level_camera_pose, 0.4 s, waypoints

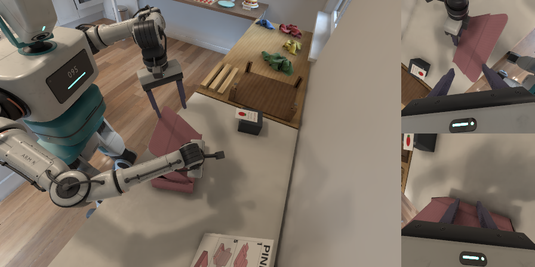R 54 682 412, 18 87 45, -5 47 -88, 52. L -70 470 499, 20 98 -3, -91 17 -39, 86. Base. Camera 740, 6 77 64, 100 -8 0
R514670353518587545495547412052 L482617375520598497409517461086 B500500500

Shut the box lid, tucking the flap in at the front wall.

R513671353518587545495547412052 L480621375528596496411525462090
